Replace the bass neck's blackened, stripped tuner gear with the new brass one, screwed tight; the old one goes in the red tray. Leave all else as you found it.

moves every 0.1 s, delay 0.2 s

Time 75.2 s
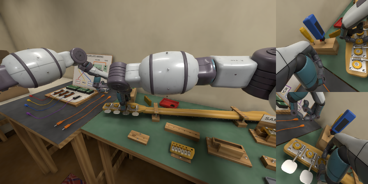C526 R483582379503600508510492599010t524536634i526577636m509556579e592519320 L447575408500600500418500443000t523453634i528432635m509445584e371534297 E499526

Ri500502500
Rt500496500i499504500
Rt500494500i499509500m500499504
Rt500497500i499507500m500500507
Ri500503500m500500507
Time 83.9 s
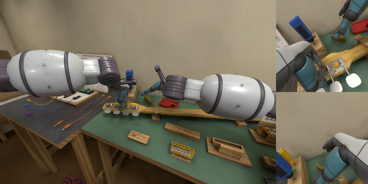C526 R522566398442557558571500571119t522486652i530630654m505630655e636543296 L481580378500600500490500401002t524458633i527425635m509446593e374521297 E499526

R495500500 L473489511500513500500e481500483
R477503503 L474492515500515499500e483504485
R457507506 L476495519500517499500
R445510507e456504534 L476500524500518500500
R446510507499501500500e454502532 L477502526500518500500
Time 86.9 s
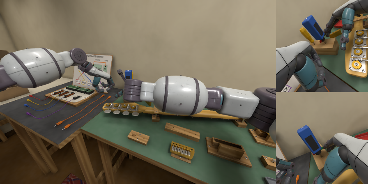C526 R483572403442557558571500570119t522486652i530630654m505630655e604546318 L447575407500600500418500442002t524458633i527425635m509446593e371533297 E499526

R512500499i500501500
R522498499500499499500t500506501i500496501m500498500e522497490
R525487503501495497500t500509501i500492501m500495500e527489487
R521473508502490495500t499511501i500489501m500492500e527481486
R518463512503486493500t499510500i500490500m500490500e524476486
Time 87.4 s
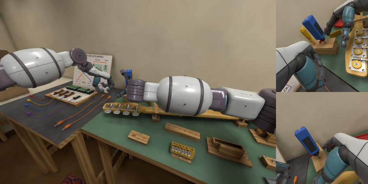C526 R489571402442558558570499571117t522490653i530626655m505629654e611545314 L447575407500600500418501442002t524458633i527425635m509446593e371533297 E499526

R515459514503484492500t500510500i500490500m500490500e522474486
R514459515503484492500t500511500i500490500m500489500e518473487
R512461514503484492500t500511500i500490500m500489500e515475488
R510466512503483491500t500511500i500490500m500489500e513479489
R508471510503483491500t500509500i500491500m500490500e509479491
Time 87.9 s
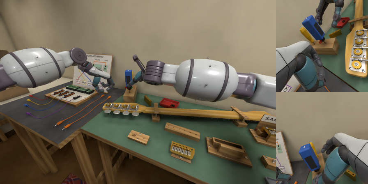C526 R498550409437564544546486588079t521509653i530606655m506611654e621532308 L447575407500600500418501442002t524458633i527425635m509446593e370533297 E499526

R504478509503483492500t500503500i500496500m500495500e506482493
R501482507503483492500t500502500i500497500m500495500e502485496
R498488505503484492500t500499500m500499500e500486498
R496492504503484492500t500504500i500496500m500498500
R495494504503483492500t500501500i500500499m500497500
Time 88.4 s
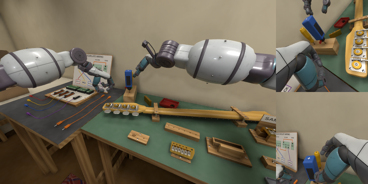C526 R500540413437572529518476596062t521517653i530598655m506601655e623522305 L447575407500600500418501442002t524458633i527425635m509446593e371533297 E499526

R495495503503483492500t500503500i500499500m500498500
R495495503504484492500t500499500i500502500m500498500
R495495503504484492500i500501500e491495505 Le500500500
R494495503503484492500t500499500e489497507 Le500499500
R494495503503484492500e487503509
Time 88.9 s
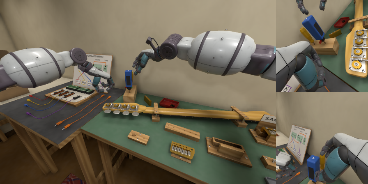C526 R497537414443580516485470594059t521519653i530597655m506598655e620518306 L447575407500600500418500442002t524458633i527425635m509446593e371533297 E499526

R494496503503484491500e485507511
R495496503503483491500e484506512
R494494503503483492500
R494496502503484492500
R493495502503484491500
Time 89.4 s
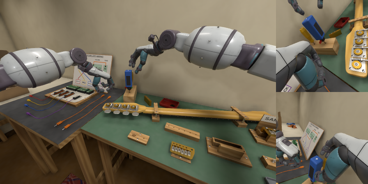C526 R495535415454589504450471582059t521518653i530598655m506598655e612521312 L447575407500600500418500442002t524458633i527425635m509446593e371533297 E499526

R494495503503484491500
R494495503503484492500
R494496502503483492500e472496511
R493496502503483491500
R493495502504484491500
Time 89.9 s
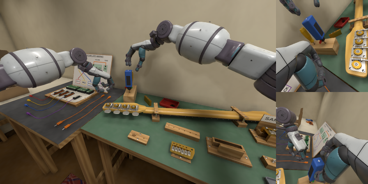C526 R492533416467594498427475564059t521518653i530598655m506598655e598521318 L447575407500600500418500442002t524458633i527425635m509446593e371533297 E499526

R493495502504484491500
R494496502503484491500
R493495502503484491500
R493496502503485491500
R493496501503485491500
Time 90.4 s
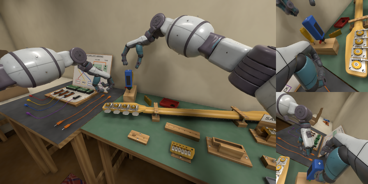C526 R490531416483599497408486537059t521518653i530598655m506598655e580517323 L447575407500600500418500442002t524458633i527425635m509446593e370533297 E499526

R493497501503485491500
R494502501503487492500
R496507501502490494500
R499506501501495496500
R500502500500498498500
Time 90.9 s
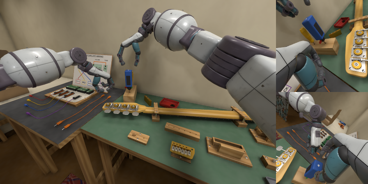C526 R487531417499600500400499510059t521518653i530598655m506598655e561513324 L447575407500600500418500442002t524458633i527425635m509446593e371533297 E499526

hold
hold
hold
hold
R499518500500503500500e516506501
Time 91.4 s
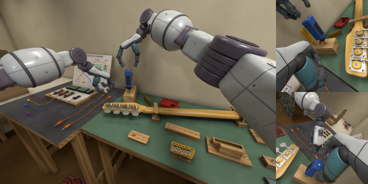C526 R487531417500600500400500508059t521518653i530598655m506598655e559512324 L447575407500600500418500442002t524458633i527425635m509446593e371533297 E499526

R499534500500505500500
R501542500500506500500
R500539500500506501500
R500531500500504501500
R500519500
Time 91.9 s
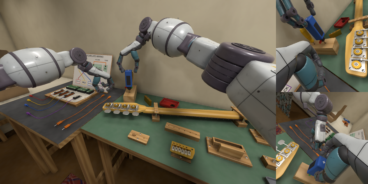C526 R486544417501600500401501515059t521518653i530598655m506598655e570520325 L447575407500600500418500442002t524458633i527425635m509446593e370533297 E499526

R499508500
hold
hold
Rt500502500i500498500m500498500
Rt500505500i500495500m500495500
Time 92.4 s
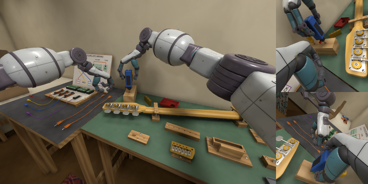C526 R486552417500600500401500517059t521518653i530598655m506597655e572524325 L447575407500600500418501442002t524458633i527425635m509446593e371533297 E499526

Rt500505500m500495500
Rt500505500i500495500m500495500
Rt500504500i500495500m500495500
Rt500504500i500495500m500495500
Rt500504500i500495500m500495500
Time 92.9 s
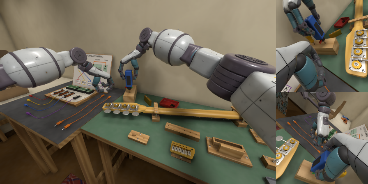C526 R486552417500600500401500517046t522524653i530591655m506590655e572524325 L447575407500600500418500442002t524458633i527425635m509446593e371533297 E499526

Rt500504500i500495500m500500499
Rt500499500i500495500m500501500
Rt500505499i500497499m500497499
Rt501517496i500491497m500493498
Rt502528492i500485495m500490497
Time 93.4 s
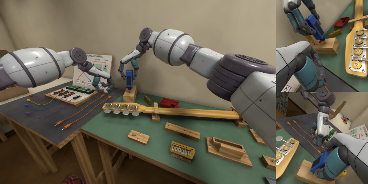C526 R486552417500600500401500517039t522527653i530585654m506588654e572524325 L447575407500600500418500442002t524458633i527425635m509446593e371533297 E499526

Rt503531491i499482495m501490497
Rm501489497
Rt502529492
Ri500481495
hold
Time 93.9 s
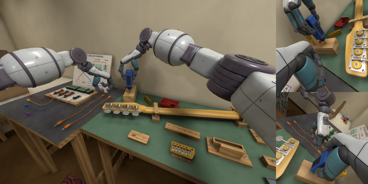C526 R486552417500600500401500517036t522529653i529585654m506587654e572524325 L447575407500600500418500442002t524458633i527425635m509446593e371533297 E499526

R500497499
R500483500e497488497
R500467500e491478498 Le500496499
R500452499
R499447498
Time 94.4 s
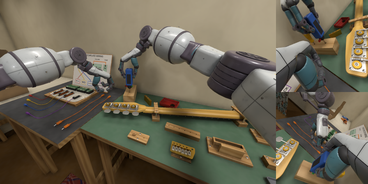C526 R486543417500600500401500517036t522529653i530585654m506587654e571520324 L448575407500600500418500442002t524458633i527425635m509446593e371533296 E499526

R499457493500504499500
R498471488500509499500
R499485482500514499500e534488491
R499494477500517500500e543490489
R498498473500518500500e542490488
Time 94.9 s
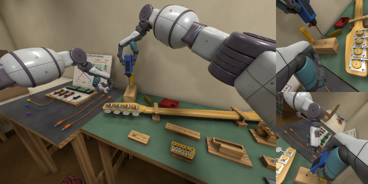C526 R486527412501600500404501529036t522529653i530585654m506587654e573509322 L448575407501600500418501442002t524458633i527425635m509446593e371532296 E499526

R496498472500518501500e537487487
R496500472500519501500
R497500473500519500500
R497500473500518500500
R497499474500518501500
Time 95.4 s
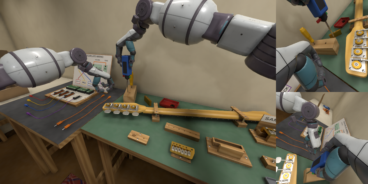C526 R484527397501600500422501562036t522529653i530585654m506587654e591503315 L447575407500600500418500442002t524458633i527425635m509446593e370532296 E499526

R497499474500518500500
R497498474500519500500
R496499473500519500500
R497501474500518500500e504491494
R498505480499513499500
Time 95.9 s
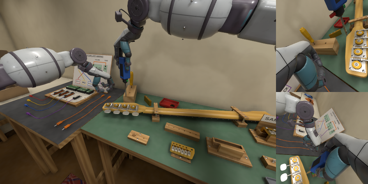C526 R482528383500600501447499585036t522529653i530585654m506587654e598493309 L447575407500600500418501442002t524458633i527425635m509446593e371532297 E499526

R499512488499509499500
R499509495
hold
hold
hold
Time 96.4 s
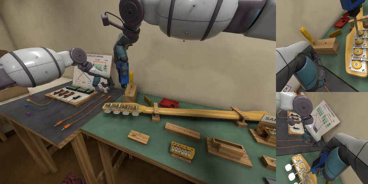C526 R482531379501600500457500590036t522529653i530585654m506587654e599493308 L447575407500600500418500442002t524458633i527425635m509446593e371532296 E499526

hold
R499504499
R498508499
R499509499
R500507500
R500506500
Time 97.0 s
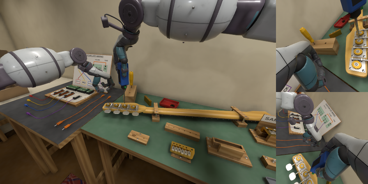C526 R481533378501600500457500590036t522529653i530585654m506587654e599494309 L447575407500600500418500442002t524458633i527425635m509446593e371532296 E499526

R500504499
R500503499
hold
hold
R500505500
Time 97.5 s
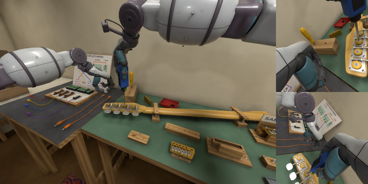C526 R481535378500600500457500590036t522529653i530585654m506587654e599495309 L447575407500600500418501442002t524458633i527425635m509446593e371532297 E499526

R500506500
R500506500
hold
hold
hold
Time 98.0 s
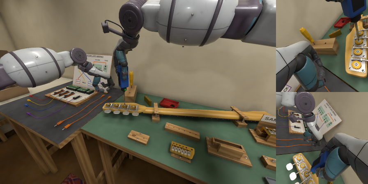C526 R481536378500600501457500590036t522529653i530584654m506587654e599495310 L447575407500600500418501442002t524458633i527425635m509446593e370532297 E499526

hold
hold
hold
hold
R500506501
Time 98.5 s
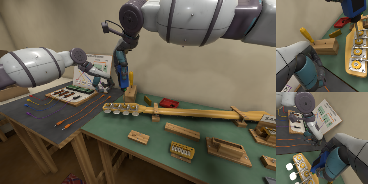C526 R481536378500600500457500590036t522529653i530584654m506587654e599495310 L447575407500600500418501442002t524458633i527425635m509446593e370532297 E499526

hold
R500506500
hold
hold
R501507501
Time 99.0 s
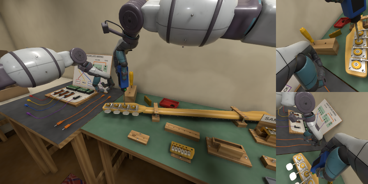C526 R481536378500600500457500590036t522529653i530584654m506587654e599495310 L447575407500600500418501442002t524458633i527425635m509446593e371532297 E499526

hold
hold
hold
R500507500
hold
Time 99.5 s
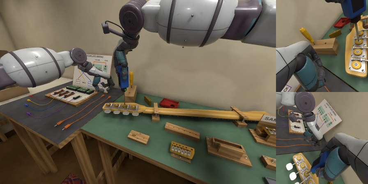C526 R481536379500600501457500590036t522529653i530584654m506587654e599496310 L447575407500600500418501442002t524458633i527425635m509446593e370532297 E499526

hold
R500507501t503529492
hold
hold
R500507500
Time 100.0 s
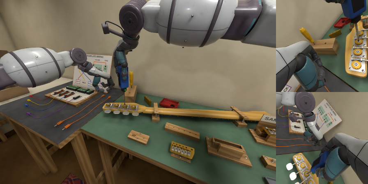C526 R481536379500600501457500590036t522529653i530584654m506587654e599496310 L447575407500600500418501442002t524458633i527425635m509446593e370532297 E499526

hold
hold
hold
hold
hold
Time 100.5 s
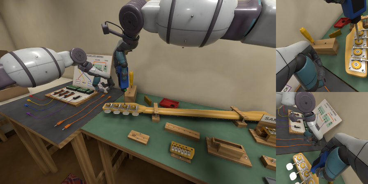C526 R481536378500600501457500590036t521529653i530584654m506587654e599496310 L447575407500600500418501442002t524458633i527425635m509446593e370532297 E499526

hold
R500506501499501500500
Rt506529492i499483495m500488496
hold
R501506501t511530492
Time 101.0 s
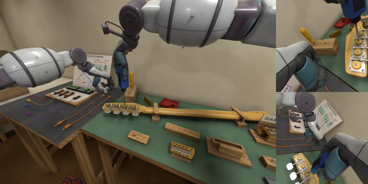C526 R481537378500600500456500590037t517528653i530583654m507588654e599496310 L447575407500600500418501442002t524458633i527425635m509446593e371532297 E499526

hold
Rt516531492i499487496
hold
hold
Rt517532492m499487496
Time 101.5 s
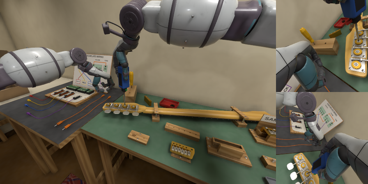C526 R481537378500600500455500589037t514528652i530581654m507588654e600496310 L447575407500600500418501442002t524458633i527425635m509446593e371532297 E499526

R501507502
Rt518532491
hold
Rt519532491
hold
Rt520532491
hold
R500506501
R500503501t521532491
R500500501500502500500
R500499501500498500500e501499499
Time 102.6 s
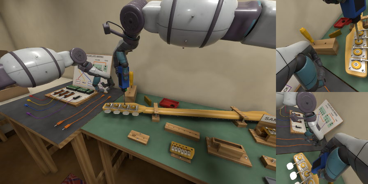C526 R481537378500600500455500589037t516528653i530582654m507588654e599496310 L447575407500600500418501442002t524458633i527425635m509446593e370532297 E499526

R500499500500494500500e503501499
R500499500500492500500
R500498500500491500500
R499498500500491500500
R499498500500491501500i499483495
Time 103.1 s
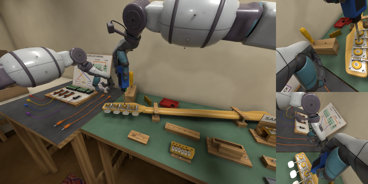C526 R481536378501600500442501581037t522528653i530583654m506587654e601499310 L447575407500600500418500442002t524458633i527425635m509446593e370532296 E499526

R499497500500491501500m499490497
R500497500500491500500
R500497499500495500500t508531491m500492497
Re500497499
Rt504530491
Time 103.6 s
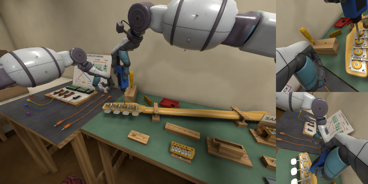C526 R481536378501600500428501570035t529529653i530585654m505584654e602503311 L447575407500600500418500442002t524458633i527425635m509446593e370532296 E499526

hold
hold
R500494500t503530491i500481494
R500491500
R500489499
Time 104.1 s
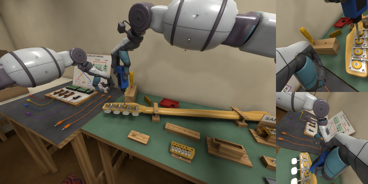C526 R481536378501600500429501570036t529529653i530585654m505584654e602503311 L447575407500600500418500442002t524458633i527425635m509446593e371532296 E499526

R500487499t496529491
R500487498
R500497498500500500500
hold
Rt501529491i500482495m501490497
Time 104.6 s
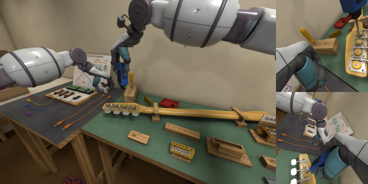C526 R481532378500600500429500570036t525529653i530585654m505586654e602502311 L448575407500600500418501442002t524458633i527425635m509446593e371532297 E499526

hold
hold
Rt502529492
R500499499
hold
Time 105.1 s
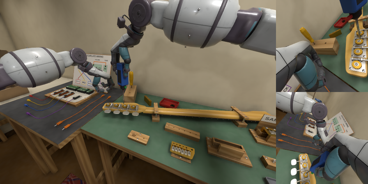C526 R481533378500600500429500570036t525529653i530585654m505586654e602502311 L447575407500600500418501442002t524458633i527425635m509446593e371532297 E499526

Rt503529491
hold
hold
R501493505500497500500
R502488512500494500500
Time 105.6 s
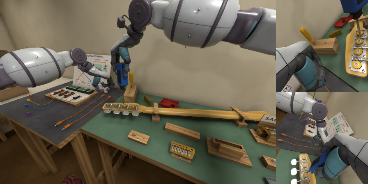C526 R481533378500600500429500570036t526529653i530585654m505586654e602502311 L447575407500600500418500442002t524458633i527425635m509446593e371532297 E499526

R503491522501489500500e491508507
R504498529501485500500t503529492i499481495e488514510
R505501533501483500500e484516512
R505501534501483500500e480517513
R504500534501483500500e476514512
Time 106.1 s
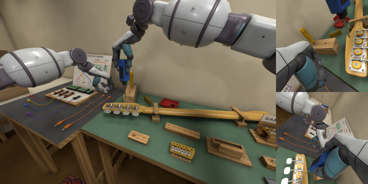C526 R483530390500600501415500553036t528529653i530586654m505585654e596507315 L447575407500600500418500442002t524458633i527425635m509446593e370532296 E499526

R504500533501483500500e471514513
R504499533501483500500e465511513
R504500534501483500500e459505511
R504501534502483500500
R504500531502484500500
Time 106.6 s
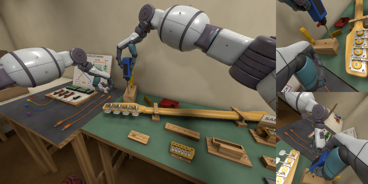C526 R485531408499600502403499524035t528529653i530586655m505585654e579513322 L447575407500600500418500442002t524458633i527425635m509446593e370532296 E499526

R502499519501490499500
R501498506501496499500
R501497500
hold
R500499500
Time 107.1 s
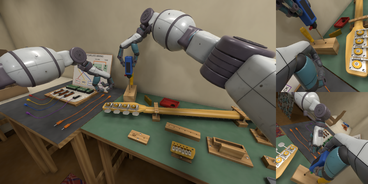C526 R487531417499600503400498508035t528529653i530586655m505585654e564513324 L447574407500600500418501442002t524458633i527425635m509446593e370532296 E499526

R500506500501501499500
R500513500
R501516500
R501514500
R500508500
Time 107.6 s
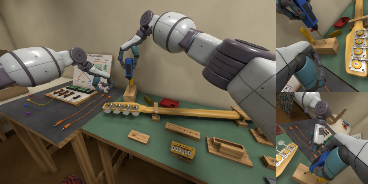C526 R487536417500600504400499509035t528529653i530586655m505585654e567516324 L447574407500600500418500442002t524458633i527425635m509446593e370532296 E499526

R500502499
hold
hold
R501510500e504503500 Le500501500
R500522500e508509501
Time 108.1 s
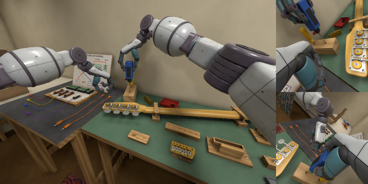C526 R487538417499600504400499509035t528529653i530586655m505585654e568517325 L447574407500600500418501442002t524458633i527425635m509446593e371532296 E499526

R501531501e511517501
R501541503t497529492m501492498e510521503
R501546507e509522502
R500521505t498522494i500486496m500494498e506508500
R501505497t501507499i500495499m500497499e503502500
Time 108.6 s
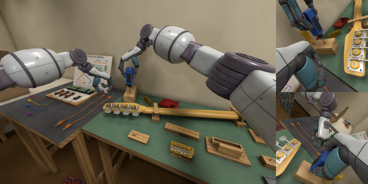C526 R487551417499600504400499509036t526529653i530586654m506586654e572525325 L447575407500600500419501442002t524458633i527425635m509446593e371532296 E499526

Rt502500500i499500500m500499499e501500500
Rt502499500i500501500m500499499
Rm500500499
R501500501t501499500i500501500m500501500
Rt500497500i500502500m500503500
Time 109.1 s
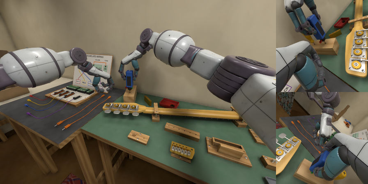C526 R487552417500600504400499509040t528527654i530588655m505587653e573525325 L447575407500600500418500442002t524458633i527425635m509446593e371533296 E499526

Rt498493500i500506500m500507500
Rt496492500i500510500m500511501
Rt495493500m500508501
Rt495496500i500504500
hold
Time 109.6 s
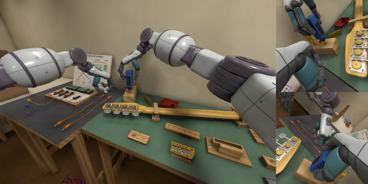C526 R487552417500600504400499509059t524518654i530598655m505598655e573525325 L447575407500600500418500442002t524458633i527425635m509446593e371533297 E499526

R500497500
R500480500
R500462500
R499452500
R500455498i500501500m500501500e484473496 Le500499500
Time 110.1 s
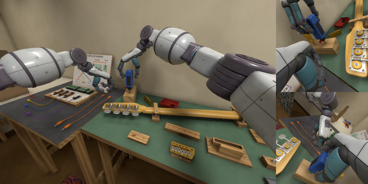C526 R487544417499600504400499509060t522517654i530598655m505598655e570521325 L447575407500600500418500442002t524458633i527425635m509446593e370533296 E499526

R505463490499503501500t499496500i500504500m500505500e507479494
R512473482498506503500t499492500i500508500m500508500 L500500500500499500500t500502500i499498500
R517487478497510506500t500491500i500509500m500509500 L498497498500494497500t500505500i499495500
R517494478496514508500 L494491496500488493500t500509501i499492500
R515500478496516509500i500502500 L490490494500485490500t500510501i499490500
